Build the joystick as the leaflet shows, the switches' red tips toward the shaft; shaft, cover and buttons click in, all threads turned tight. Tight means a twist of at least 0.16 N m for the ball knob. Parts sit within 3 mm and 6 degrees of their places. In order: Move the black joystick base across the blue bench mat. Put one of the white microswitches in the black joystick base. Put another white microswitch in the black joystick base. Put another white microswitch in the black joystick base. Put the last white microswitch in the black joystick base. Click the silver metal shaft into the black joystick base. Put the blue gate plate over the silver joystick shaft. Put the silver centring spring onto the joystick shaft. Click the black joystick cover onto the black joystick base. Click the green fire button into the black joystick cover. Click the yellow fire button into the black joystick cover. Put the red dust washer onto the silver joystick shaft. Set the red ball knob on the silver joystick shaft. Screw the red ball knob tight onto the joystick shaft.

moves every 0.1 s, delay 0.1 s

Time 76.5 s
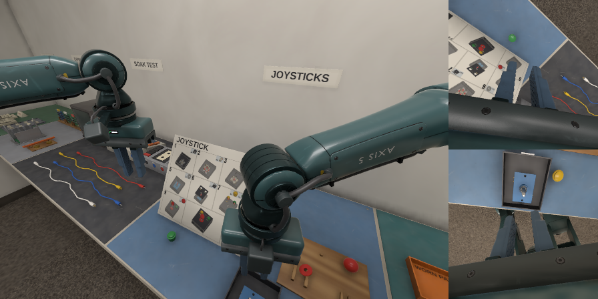C531 R513588290500600500598501482023e585512297 L450565329500600500400500509020e391516282

B507519516
B509525522
B511530526
B512533528
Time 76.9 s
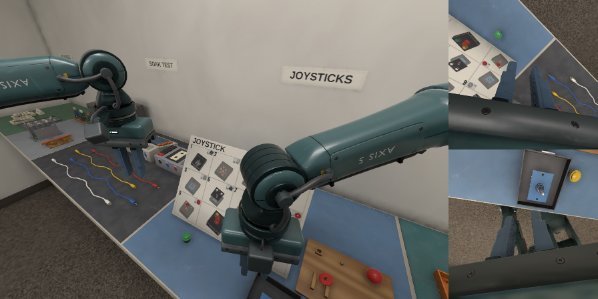C531 R513588290500600500598500482023e585512297 L450565329500600500400500508020e391516282

B513535530
B513535530
B512533529
B510530526
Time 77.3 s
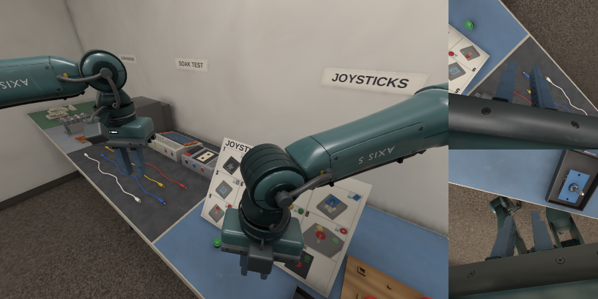C531 R513588290500600500598500482023e586512296 L450565329500600500400500508020e392516281

B509526523
B508521518
B506515513
B503508507
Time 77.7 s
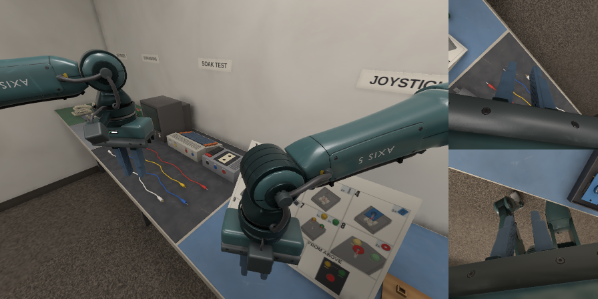C531 R513588290500600500598500482023e586512296 L450566329500600500400501509020e392516281

B504504505
B512508512
B524516524
B535525536
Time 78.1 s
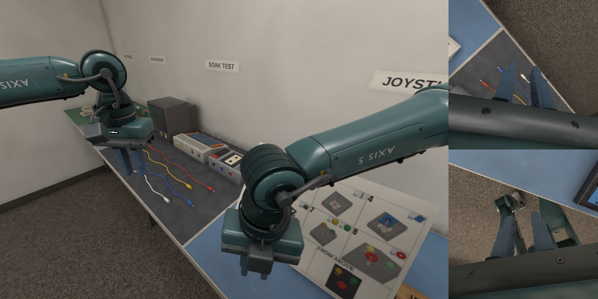C531 R513588291499600500598501482023e586512295 L450565329500600500400500509020e392516282

B542531544
B545533546
B542530543
B536525537
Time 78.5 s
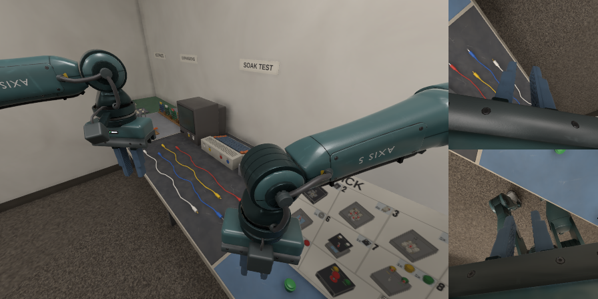C531 R513588290500600500598500482023e586512296 L450566329500600500400500508020e392516281

R501499499 B525518527
B513509514
hold
hold
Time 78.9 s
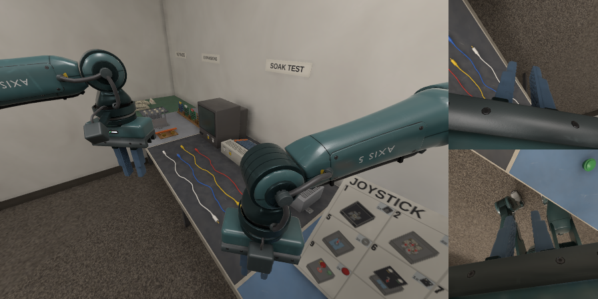C531 R514588290500600500598500482023e586512296 L450566329501600500400501508020e392516281

hold
hold
hold
hold
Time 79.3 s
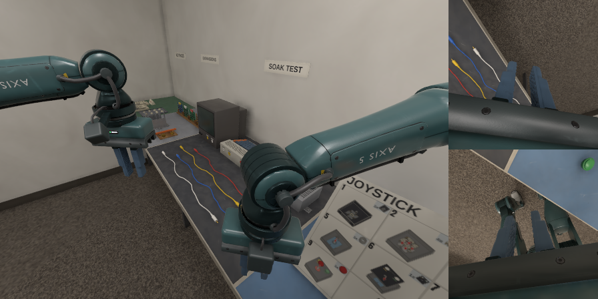C531 R513588290500600500598500482023e586512296 L450565329500600500400500509020e392516282

R500490500
R500477500
R501461502
R506450504500501500530
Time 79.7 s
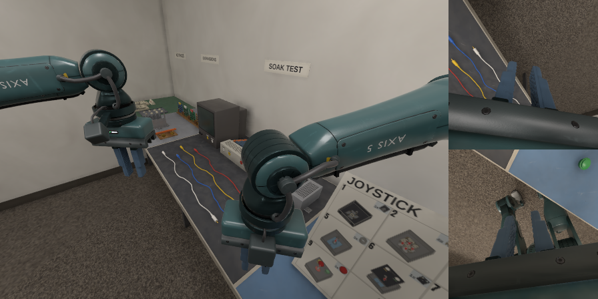C531 R514578290500600500598500482023e587508294 L450565329500600500400500509020e392516282

R521450509500504500500
R537460516500508500500
R550477522500511500500
R556491525500512499500
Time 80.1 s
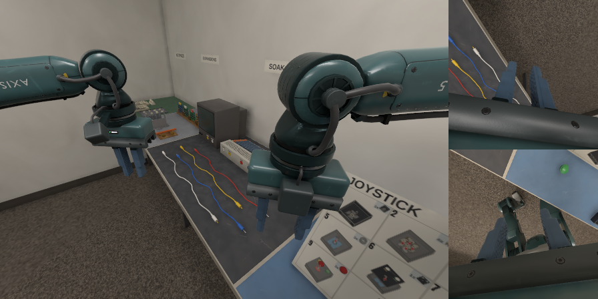C531 R528561296499600500596501472053e602507283 L450565329500600500400500509020e391516282

R558499525500512499500e541519471
R559501525500512499500e536520471
R560501526500512499500e532521472
R559502526500512499500e526520475
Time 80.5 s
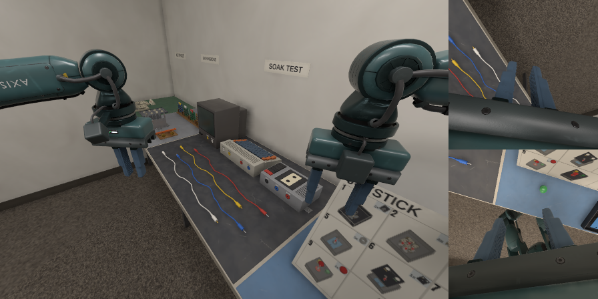C531 R549561306499600500591501458053e615514274 L450565329500600500400500509020e391516282

R559502527500512499500e521519477
R560502527500512499500e516517481
R560501527500512499500e513515484
R560501526500513499500e509511488
